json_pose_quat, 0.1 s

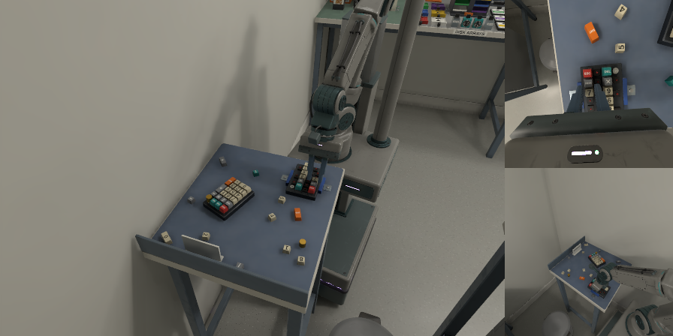R 376 58 897, 30 4 -95, 14 -99 1, 21. Base. Camera 1063 278 1563, -63 -40 -66, -50 87 -4
{"arm": {"position": [0.376, 0.058, 0.897], "rotation": [0.008, -0.986, -0.069, -0.152], "gripper": 0.021}, "base": [0.000, 0.000, 0.000]}

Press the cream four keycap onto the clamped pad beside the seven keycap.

{"arm": {"position": [0.376, 0.057, 0.909], "rotation": [0.008, -0.986, -0.072, -0.152]}}
